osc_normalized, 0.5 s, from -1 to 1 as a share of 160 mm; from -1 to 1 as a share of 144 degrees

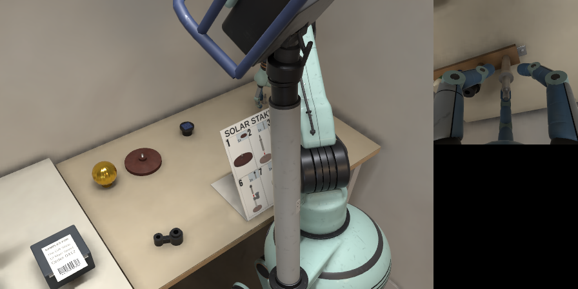R 388 -384 105, -1 0 -100, 86 51 0, 40, tips 0 -28 147, 25 14 147, -25 14 147. Base. Camera -309 697 1020, 49 -56 -67, -75 -66 2

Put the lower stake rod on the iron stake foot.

[-0.001, 0.003, -0.099, 0.000, 0.000, 0.000, 0.99, 0.000, 0.069, 0.001, -0.052, -0.032, 0.002, 0.052, -0.032, 0.002, 0.000, 0.000, 0.000]
